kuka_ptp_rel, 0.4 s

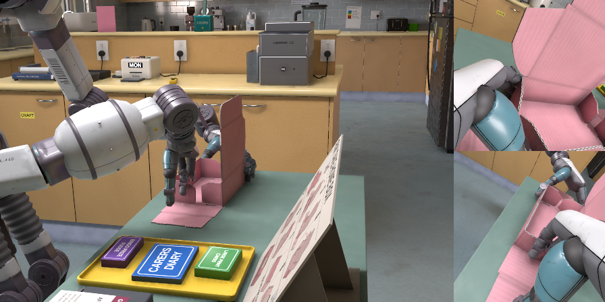R joints 31 30 -27 107 63 -88 -44, 532 -122 833, -10 -7 -99, 14 99 -8, 48, tips 21 8 153, 23 99 155, 8 54 93. L joints 17 30 -15 95 85 -49 4, 601 133 809, -15 -83 -54, -98 18 -1, 119, tips 18 18 148, 30 -137 147, 7 -137 152. Torso joints 540. Base. Camera 820 -1329 1269, -13 96 -26, 99 13 -2

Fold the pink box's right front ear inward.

R: PTP_REL {A1 1.35, A2 -3.77, A3 -2.12, A4 0.01, A5 -3.31, A6 -3.58, A7 8.59}
R: GRIP(55.6)
R: SET_index({index_x -0.4, index_y 5.8, index_z -0.1})
L: PTP_REL {A1 -0.02, A2 0.05, A3 -0.05, A4 0.31, A5 -0.22, A6 0.10, A7 0.24}
L: SET_thumb({thumb_x 7.5, thumb_y -2.7, thumb_z 0.7})
L: SET_index({index_x -1.2, index_y -0.7, index_z -0.4})
L: SET_middle({middle_x -1.2, middle_y -0.7, middle_z -0.6})
